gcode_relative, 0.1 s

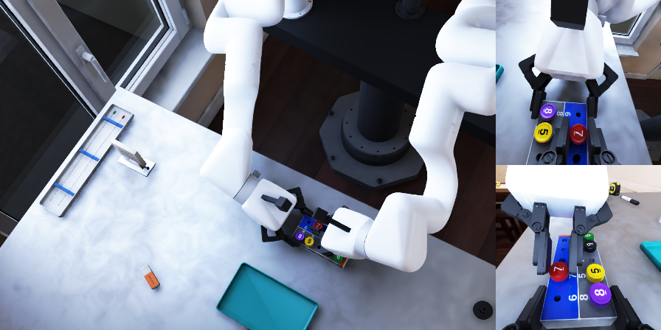R 708 143 26, -4 92 -39, 100 4 0, 70. L 686 189 63, 2 -77 -64, -99 -12 11, 21. Camera 999 417 1307, -25 -34 -91, -58 80 -14

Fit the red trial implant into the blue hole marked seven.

T1 G91 G1 X0.0 Y0.0 Z0.0 A0.0 B0.0 C0.0 S60.6
T2 G91 G1 X0.1 Y-0.2 Z-1.8 A0.0 B0.0 C0.0 S0.0
